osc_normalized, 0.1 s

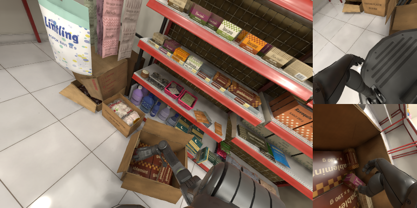R 353 -391 193, 30 -7 -95, 31 95 3, 44, tips 15 18 124, 24 76 125, 6 76 125, -10 40 66, -22 39 60. L 170 131 304, -35 -13 -93, -91 28 31, 96, tips 15 12 123, 21 -106 124, 4 -106 125, -13 -107 122, -28 -104 102. Base. Head -48 29. Camera 287 -69 1048, 30 -65 -70, -66 -67 34

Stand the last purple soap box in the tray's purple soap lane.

[-0.010, 0.002, -0.061, -0.017, 0.010, 0.008, 0.09, 0.000, 0.000, 0.000, 0.000, 0.000, 0.000, 0.000, 0.000, 0.000, 0.000, 0.000, 0.000, 0.000, 0.000, 0.000, 0.000, 0.000, 0.000, 0.000, 0.000, 0.000, -1.00, 0.000, 0.000, 0.000, 0.000, 0.000, 0.000, 0.000, 0.000, 0.000, 0.000, 0.000, 0.000, 0.000, 0.000, 0.000, 0.000, 0.000, 0.000, 0.000, 0.000]
